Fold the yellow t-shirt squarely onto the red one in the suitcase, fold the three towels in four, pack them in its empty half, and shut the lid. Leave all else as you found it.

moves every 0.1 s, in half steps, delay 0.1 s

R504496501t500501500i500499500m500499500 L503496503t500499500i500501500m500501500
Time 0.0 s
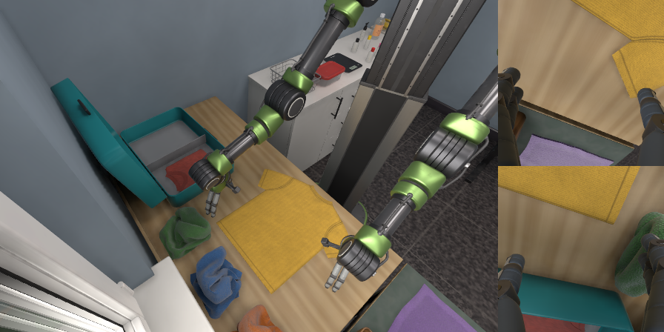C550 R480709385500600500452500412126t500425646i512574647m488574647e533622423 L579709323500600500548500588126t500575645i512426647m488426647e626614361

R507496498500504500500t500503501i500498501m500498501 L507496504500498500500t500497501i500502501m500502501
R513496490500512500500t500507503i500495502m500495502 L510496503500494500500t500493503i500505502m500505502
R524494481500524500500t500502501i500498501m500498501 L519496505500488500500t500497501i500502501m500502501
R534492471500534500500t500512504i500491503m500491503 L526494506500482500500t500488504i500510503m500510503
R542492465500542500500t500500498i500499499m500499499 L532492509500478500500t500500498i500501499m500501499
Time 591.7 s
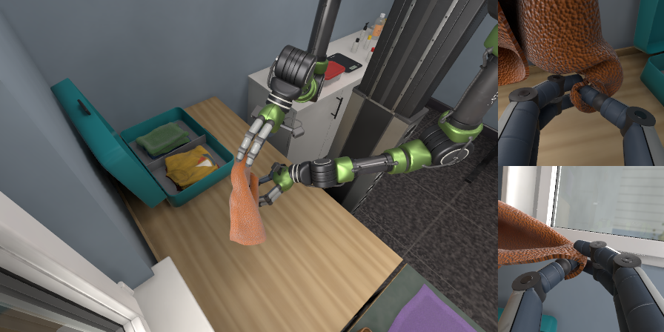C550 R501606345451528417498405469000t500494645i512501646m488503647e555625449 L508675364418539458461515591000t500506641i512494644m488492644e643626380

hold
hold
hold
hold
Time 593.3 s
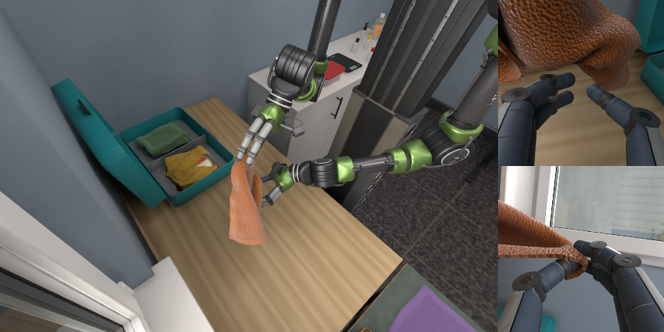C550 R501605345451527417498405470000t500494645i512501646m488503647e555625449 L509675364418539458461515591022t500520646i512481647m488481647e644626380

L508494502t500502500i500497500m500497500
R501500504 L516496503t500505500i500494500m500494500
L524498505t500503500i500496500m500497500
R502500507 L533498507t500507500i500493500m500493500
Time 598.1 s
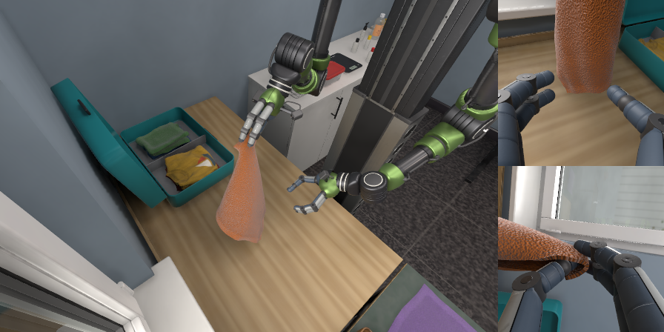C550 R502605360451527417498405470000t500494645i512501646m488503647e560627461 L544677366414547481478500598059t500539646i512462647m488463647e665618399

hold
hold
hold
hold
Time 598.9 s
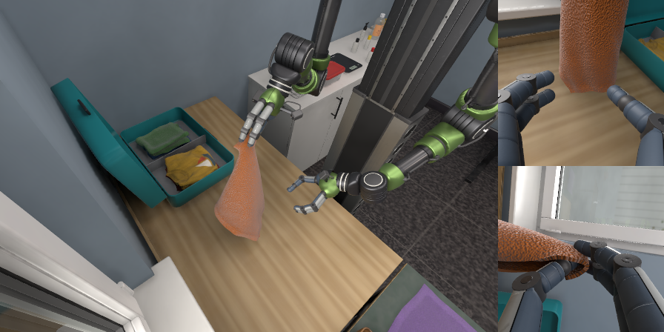C550 R502605360451527417498405470000t500494645i512501646m488503647e560627461 L544677366414547481478500598059t500539646i512462647m488463647e665618399

hold
hold
hold
hold
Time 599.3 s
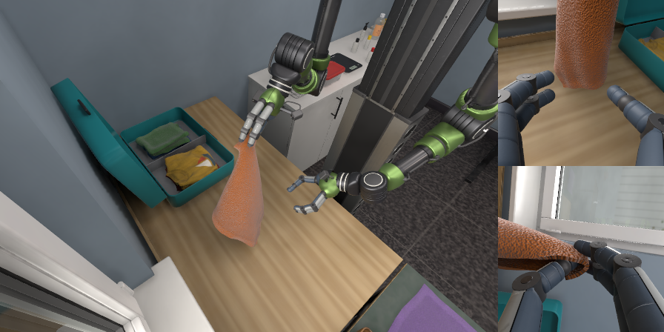C550 R502605360451527417498405470000t500494645i512501646m488503647e560627461 L544677366414547481478500598059t500539646i512462647m488463647e665618399

hold
hold
hold
hold
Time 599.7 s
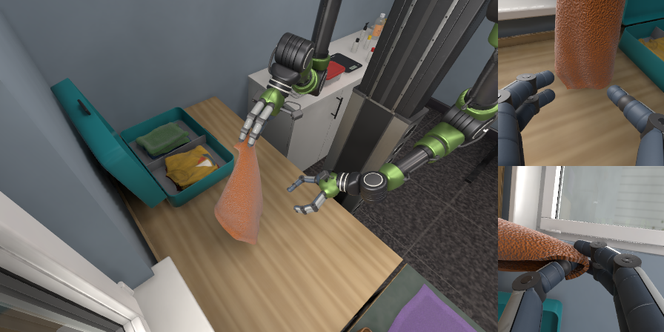C550 R502605360451527417498405470000t500494645i512501646m488503647e560627461 L544677366414547481478500598059t500539646i512462647m488463647e665618399

hold
hold
hold
hold
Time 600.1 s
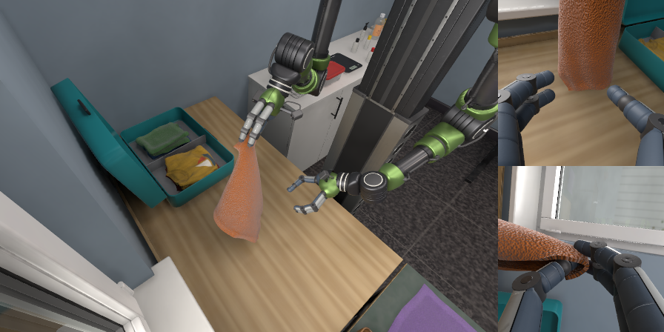C550 R502605360451527417498405470000t500494645i512501646m488503647e560627461 L544677366414547481478500598059t500539646i512462647m488463647e665618399

hold
hold
hold
hold
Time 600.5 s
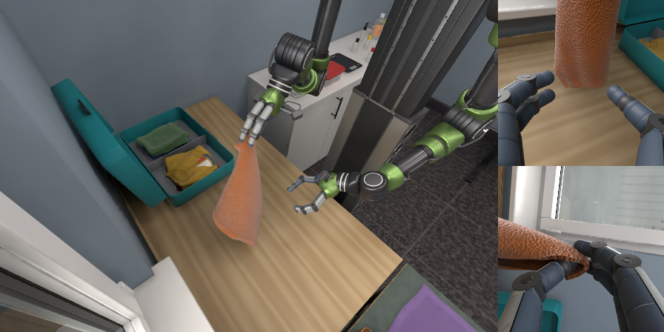C550 R502605360451527417498405470000t500494645i512501646m488503647e560627461 L544677366414547481478500598059t500539646i512462647m488463647e665618399

hold
hold
hold
hold
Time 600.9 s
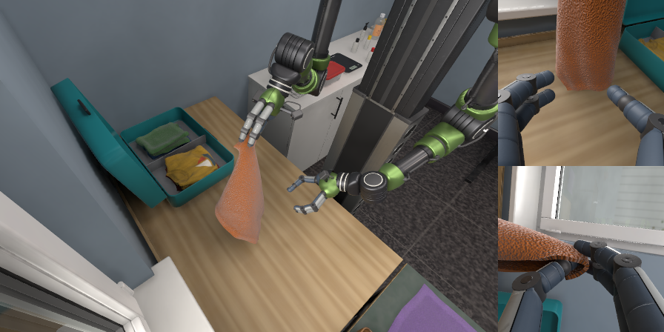C550 R502605360451527417498405470000t500494645i512501646m488503647e560627461 L544677366414547481478500598059t500539646i512462647m488463647e665618399

hold
hold
hold
hold
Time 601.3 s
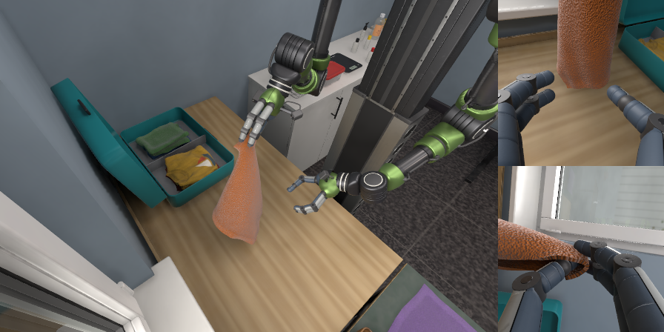C550 R502605360451527417498405470000t500494645i512501646m488503647e560627461 L544677366414547481478500598059t500539646i512462647m488463647e665618399

hold
hold
hold
hold
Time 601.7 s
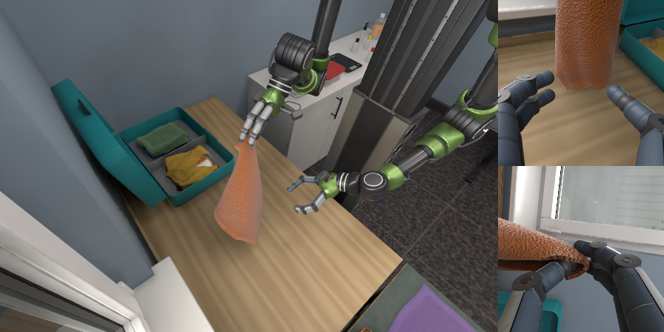C550 R502605360451527417498405470000t500494645i512501646m488503647e560627461 L544677366414547481478500598059t500539646i512462647m488463647e665618399

hold
hold
hold
hold
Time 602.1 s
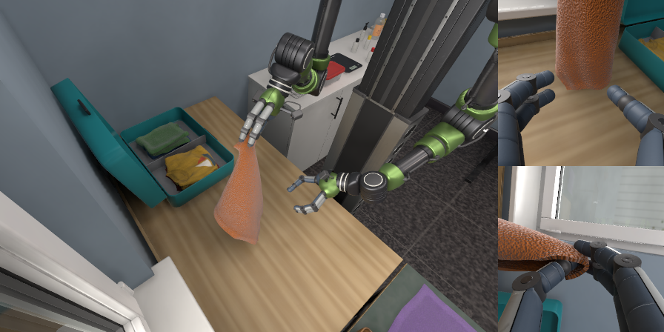C550 R502605360451527417498405470000t500494645i512501646m488503647e560627461 L544677366414547481478500598059t500539646i512462647m488463647e665618399

hold
hold
hold
hold
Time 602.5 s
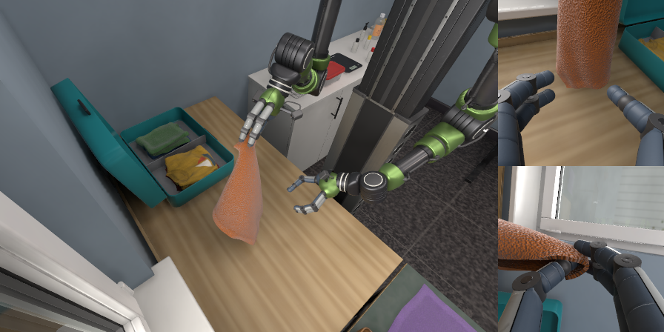C550 R502605360451527417498405470000t500494645i512501646m488503647e560627461 L544677366414547481478500598059t500539646i512462647m488463647e665618399

hold
hold
hold
hold
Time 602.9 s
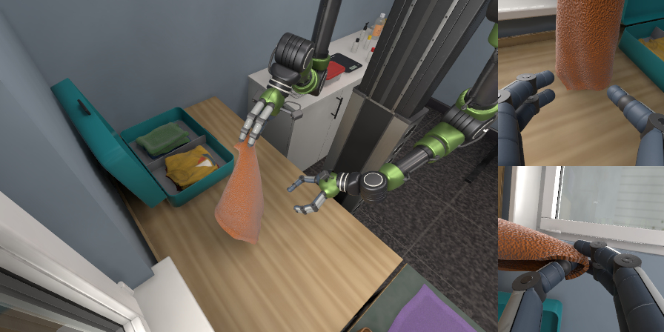C550 R502605360451527417498405470000t500494645i512501646m488503647e560627461 L544677366414547481478500598059t500539646i512462647m488463647e665618399

hold
hold
hold
hold
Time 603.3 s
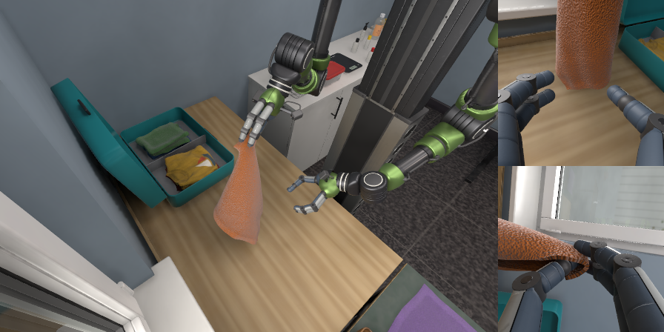C550 R502605360451527417498405470000t500494645i512501646m488503647e560627461 L544677366414547481478500598059t500539646i512462647m488463647e665618399

hold
hold
hold
hold
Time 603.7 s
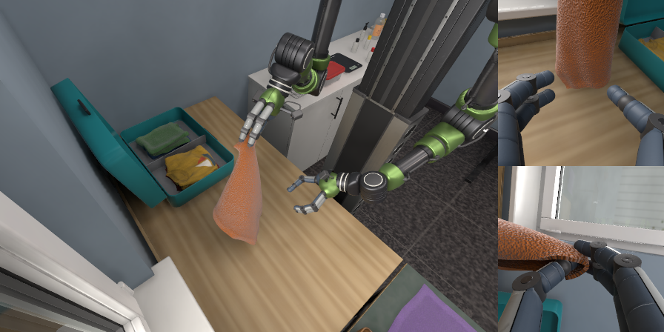C550 R502605360451527417498405470000t500494645i512501646m488503647e560627461 L544677366414547481478500598059t500539646i512462647m488463647e665618399

hold
hold
hold
hold
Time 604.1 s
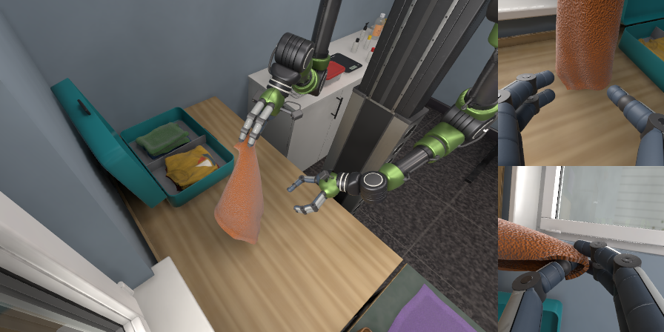C550 R502605360451527417498405470000t500494645i512501646m488503647e560627461 L544677366414547481478500598059t500539646i512462647m488463647e665618399

hold
hold
hold
hold
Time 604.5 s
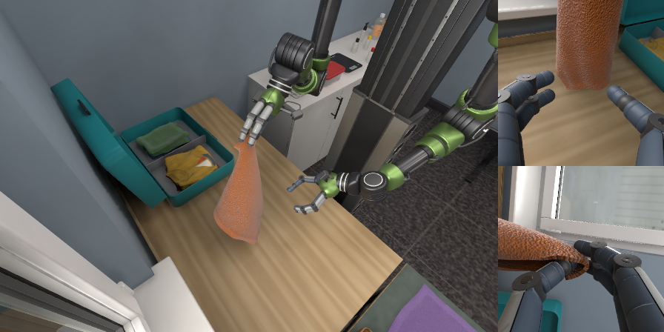C550 R502605360451527417498405470000t500494645i512501646m488503647e560627461 L544677366414547481478500598059t500539646i512462647m488463647e665618399

hold
hold
hold
hold
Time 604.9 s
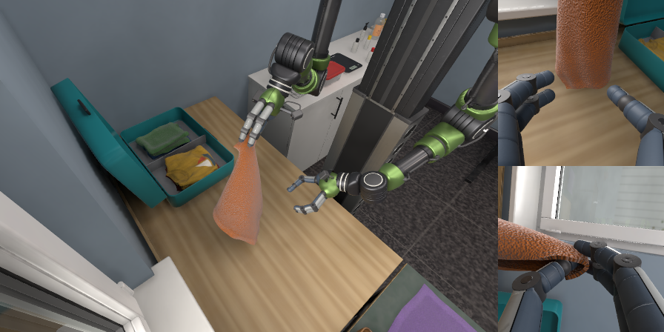C550 R502605360451527417498405470000t500494645i512501646m488503647e560627461 L544677366414547481478500598059t500539646i512462647m488463647e665618399

hold
hold
hold
R501498502497504495500
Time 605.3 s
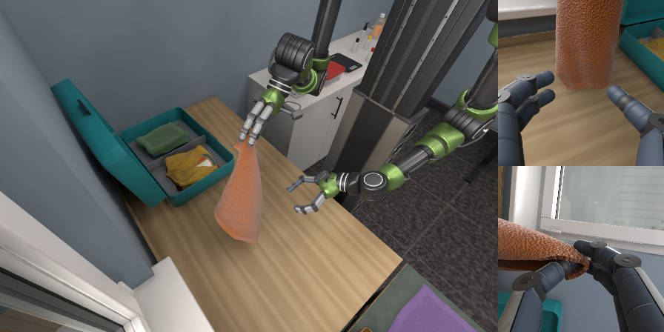C550 R502605360451527417498405470000t500494645i512501646m488503647e560627461 L544677366414547481478500598059t500539646i512462647m488463647e665618399

R501500502493508490500
R502498501485512479500
R502500501481516474500
R502498501476518468500
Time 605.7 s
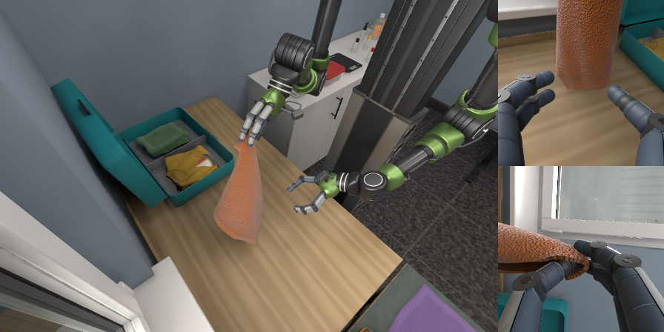C550 R502605360449527418488404476000t500494645i512501646m488503647e560627461 L544677366414547481478500598059t500539646i512462647m488463647e665618399

R502500501475520466500
R502500499475520466500
R502498499475520466500
R502498499475522466500
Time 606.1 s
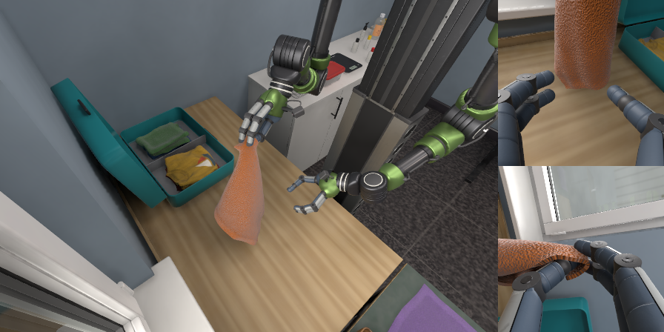C550 R502605359445526420468406491000t500494645i512501646m488503647e560627462 L544677366414547481478500598059t500539646i512462647m488463647e665618399

R502498501475522464500
R502498501473522463500
R502500501473520465500
R502500499473520465500
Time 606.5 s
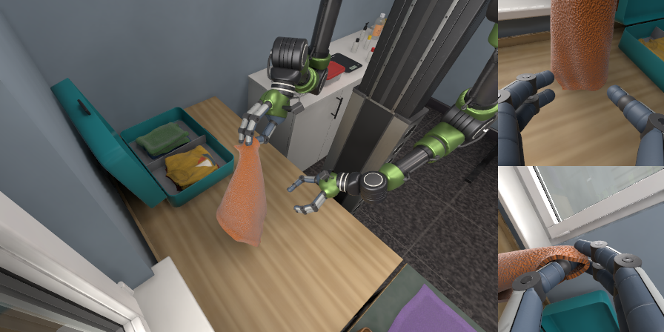C550 R502605359441526424450414509000t500494645i512501646m488502647e561627464 L544677366414547481478500598059t500539646i512462647m488463647e665618399

R502500499475520466500
R502498499475520466500
R502498499475522466500
R502498501475522466500
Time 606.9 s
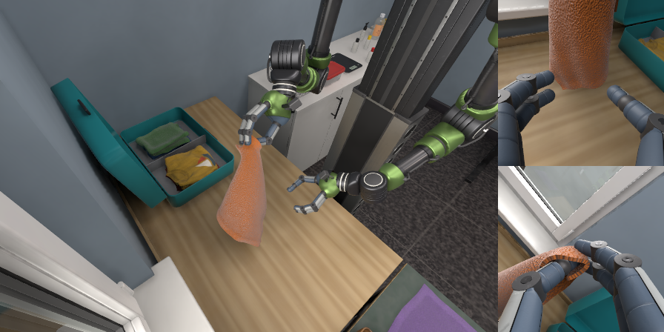C550 R502605359437527427437427527000t500494645i512502647m488502647e562627465 L544677366414547481478500598059t500539646i512462647m488463647e665618399

R502498501475522466500
R502498501475520466500
R500498500473520463500
R501498498473520465500
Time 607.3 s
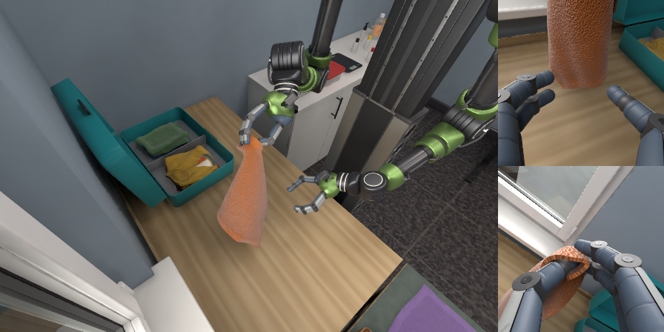C550 R502605359434530431429444543000t500494645i512502647m488502646e563627467 L544677366414547481478500598059t500539646i512462647m488463647e665618399

R501498498473522465500t500532478
R502498499475522466500
R502498499475522466500
R502498501475520466500
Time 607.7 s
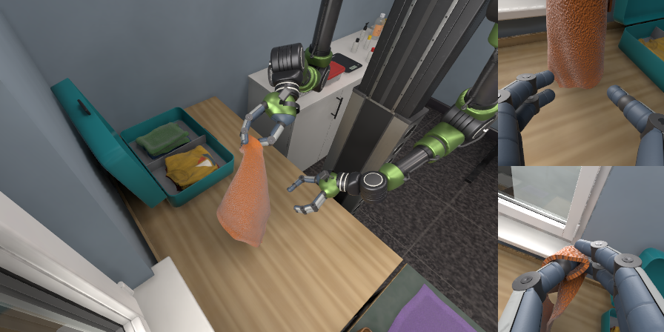C550 R502605358432533434427466559000t500494645i512502647m488502646e563627468 L544677366414547481478500598059t500539646i512462647m488463647e665618399

R502500501475520466500
R502498501477518471500
R502498501482514476500
hold
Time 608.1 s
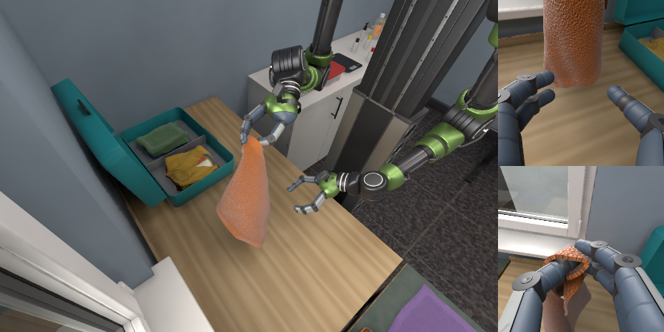C550 R502605358432536437429486569000t500494645i512502647m488502646e564627470 L544677366414547481478500598059t500539646i512462647m488463647e665618399

R502498501494504492500
hold
hold
hold
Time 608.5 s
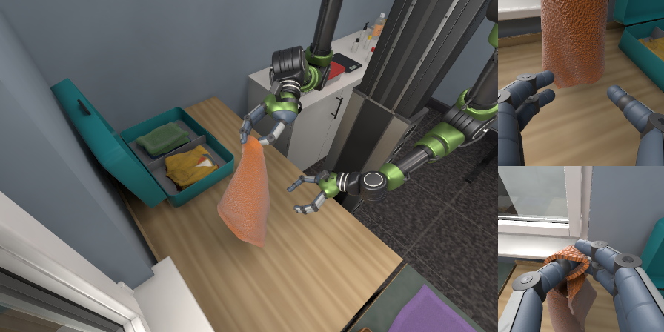C550 R502605358432537437430490571000t500494645i512502647m488502646e564627470 L544677366414547481478500598059t500539646i512462647m488463647e665618399

hold
hold
hold
hold
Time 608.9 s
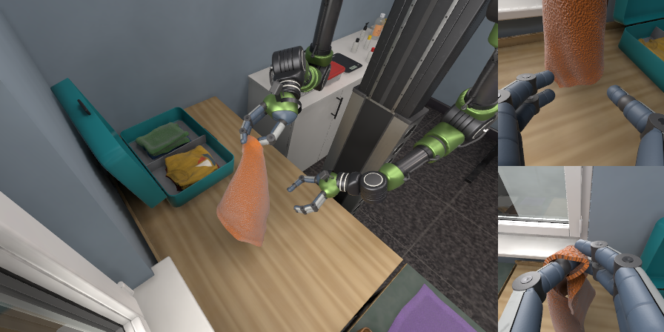C550 R502605358432537437430490571000t500494645i512502647m488502646e564627470 L544677366414547481478500598059t500539646i512462647m488463647e665618399

hold
hold
hold
hold
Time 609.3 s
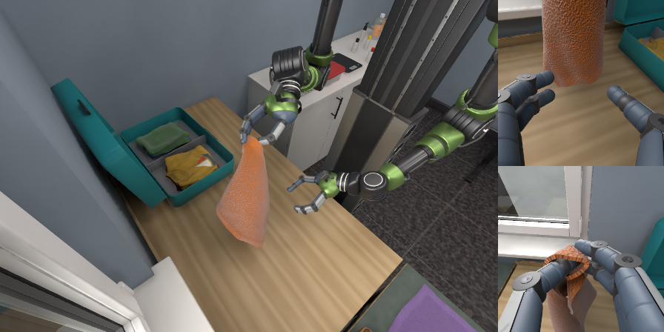C550 R502605358432537437430490570000t500494645i512502647m488502646e564627470 L544677366414547481478500598059t500539646i512462647m488463647e665618399

hold
hold
hold
hold
hold
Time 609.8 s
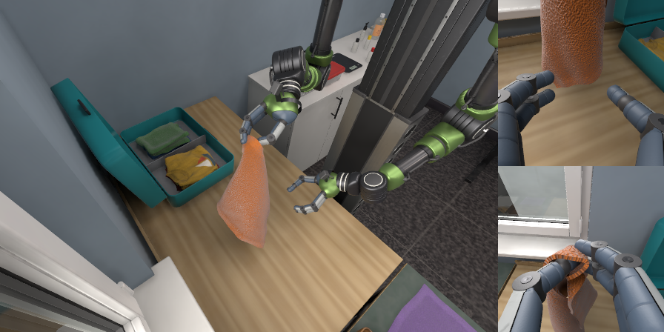C550 R502605358432537437430490570000t500494645i512502647m488502646e564627470 L544677366414547481478500598059t500539646i512462647m488463647e665618399

hold
hold
hold
hold
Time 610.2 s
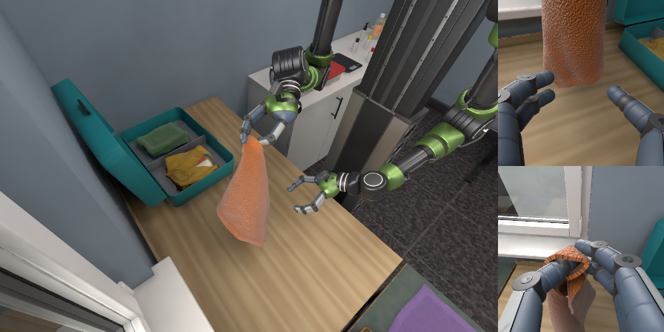C550 R502605358432537437430490570000t500494645i512502647m488502646e564627470 L544677366414547481478500598059t500539646i512462647m488463647e665618399

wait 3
R501496502500504500500 L501500498499498502500
R501490502500508500500 L501502496499498504500
R501484502500514500500 L500506492498494506500
R501478502500518500500 L499508487498492508500
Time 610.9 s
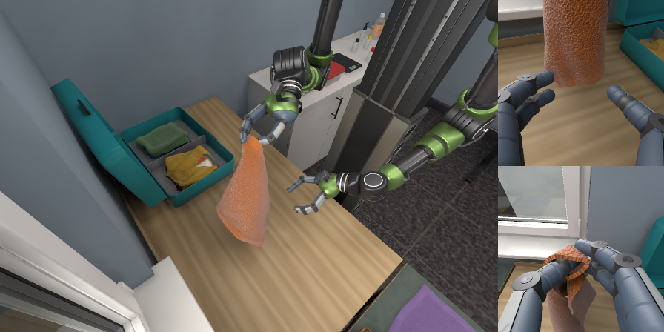C550 R502604358430537439432490573000t500494645i512502647m488502646e564627470 L544678365413546480477500597059t500539646i512462647m488463647e664618399

R499476504500522500500 L500510485497492510500
R501472504498524499500 L498510485497492510500
R501472504498524499500 L498510485497492510500
R501472504498524499500 L498508487497490510500
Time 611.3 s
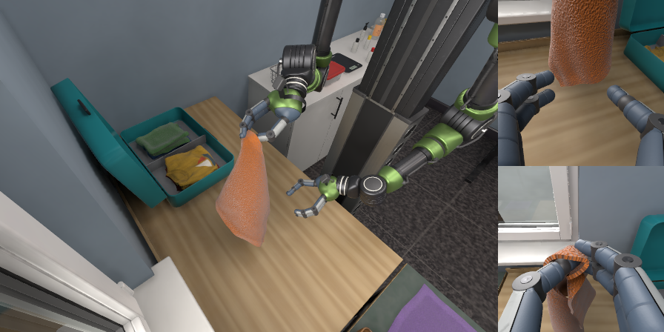C550 R502600359423537448441490580000t500494645i512502647m488502646e563627467 L543679362412541475473500596059t500539646i512462647m488463647e663618399

R501472504500524500500 L500508485497490510500
R501472504500524500500 L499510487497490510500i500501500
R501472504500524500500 L500510485495490509500
R501472504498524499500 L500510485495490509500
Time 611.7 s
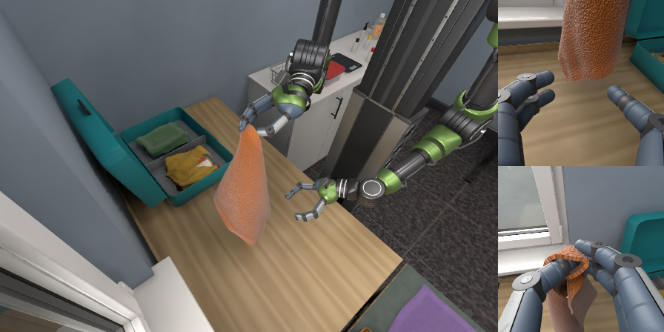C550 R501596359417537459452490587000t500494645i512502647m488502646e561627462 L543681360412536470468500595059t500539646i512463647m488463647e663619398

R499472504498524499500 L498510485495492509500
R499472504498524499500 L498510485497492510500
R501472504500524500500 L498510485497492510500
R501472504500524500500 L498510485497490510500t500499500
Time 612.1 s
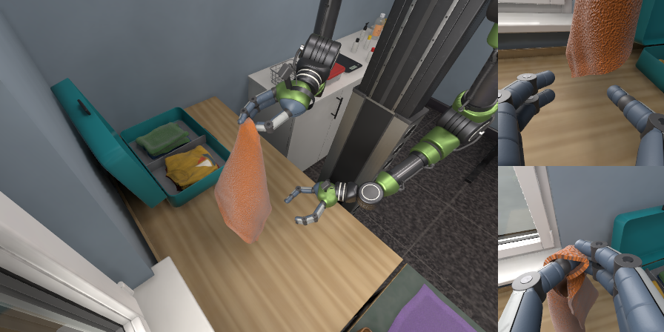C550 R501592360412537469464491593000t500494645i512502647m488502646e560626456 L542682357412531465463500593059t500539646i512463647m488463647e661619397

R501472504500524500500 L500510485497490510500
R501474504500524500500 L500508485497490510500
R501476504498520499500 L499508487496492507500
R501482502498516499500 L499506489496494505500
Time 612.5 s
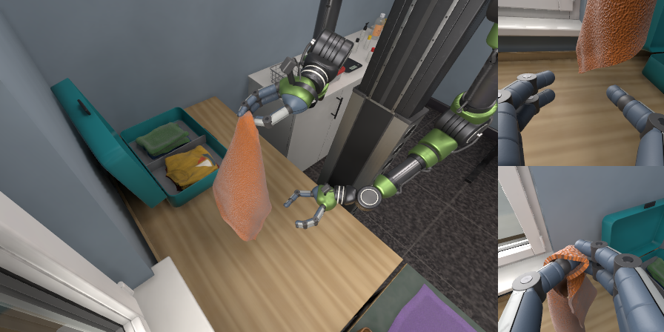C550 R501588361409537481476491597000t500494645i512502647m488502646e559625449 L542684354412526460458500591058t500538646i512463647m488463647e660620396

R501486502498510499500
R501492502500506500500 L501500498499498502500
R501496504
hold
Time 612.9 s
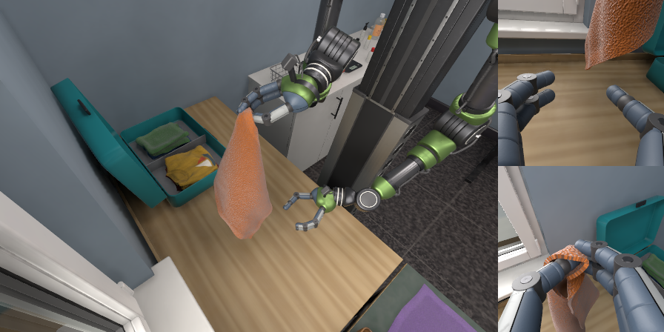C550 R501586361409538485480491598000t500494645i512502647m488502646e559625447 L542684353412524458457500590058t500538646i512463647m488463647e659620396

hold
hold
L501500502
hold
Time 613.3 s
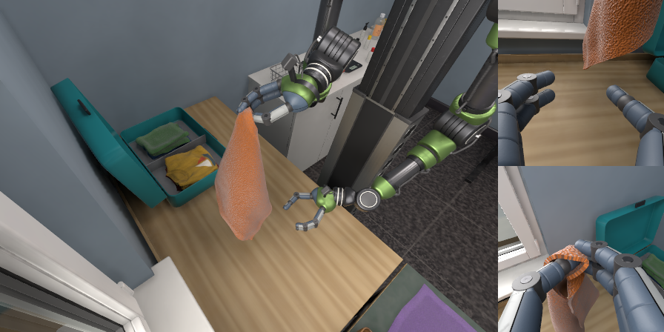C550 R501586361409538485480491598000t500494645i512502647m488502646e559625447 L542684353412524458457500590058t500538646i512463647m488463647e659620396

hold
hold
hold
hold
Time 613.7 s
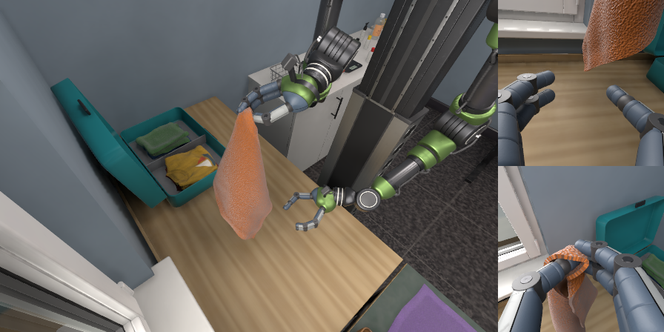C550 R501586361409538485480491598000t500494645i512502647m488502646e559625447 L542684354412524458457500590058t500538646i512463647m488463647e659620396

hold
hold
hold
hold
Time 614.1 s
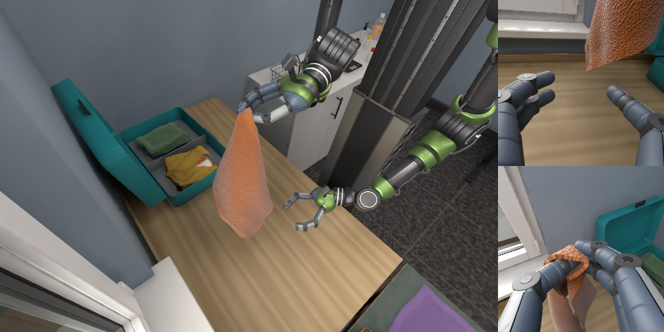C550 R501586361409538485480491598000t500494645i512502647m488502646e559625447 L542684354412524458457500590058t500538646i512463647m488463647e659620396

hold
hold
hold
hold
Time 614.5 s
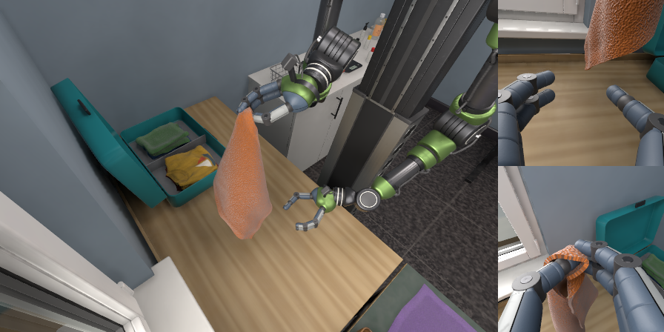C550 R501586361409538485480491598000t500494645i512502647m488502646e559625447 L542684353412524458457500590058t500538646i512463647m488463647e659620396

hold
hold
hold
hold
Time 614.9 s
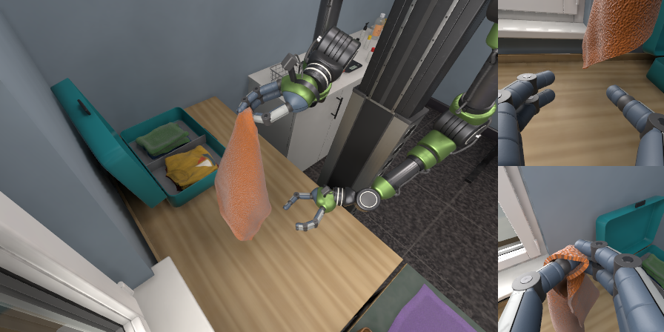C550 R501586361409538485480491598000t500494645i512502647m488502646e559625447 L542684354412524458457500590058t500538646i512463647m488463647e659620396

hold
hold
hold
hold
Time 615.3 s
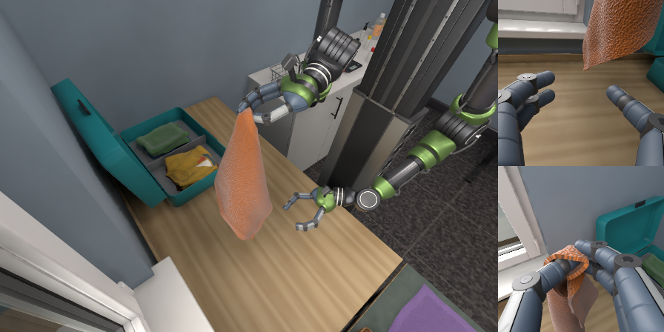C550 R501586361409538485480491598000t500494645i512502647m488502646e559625447 L542684354412524458457500590058t500538646i512463647m488463647e659620396

hold
hold
hold
hold
